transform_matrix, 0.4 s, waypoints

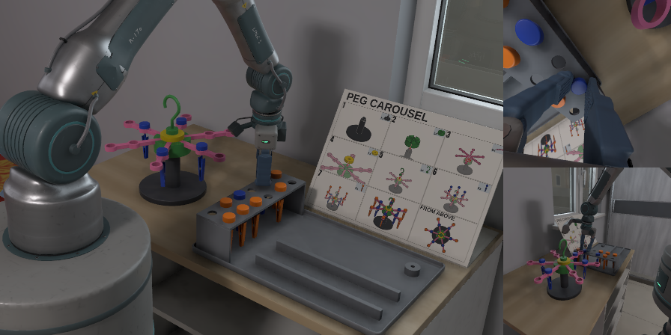R 593 -128 110, 11 6 -99, 90 41 13, 25. Base. Camera -744 -704 835, 82 37 -44, 43 -90 3
matrix: -0.419 0.901 0.114 0.593 0.908 0.415 0.064 -0.128 0.010 0.130 -0.991 0.110; gripper: 0.025
base: 0.000 0.000 0.000

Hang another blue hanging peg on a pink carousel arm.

matrix: -0.451 0.885 0.117 0.596 0.893 0.446 0.067 -0.122 0.007 0.134 -0.991 0.234; gripper: 0.023
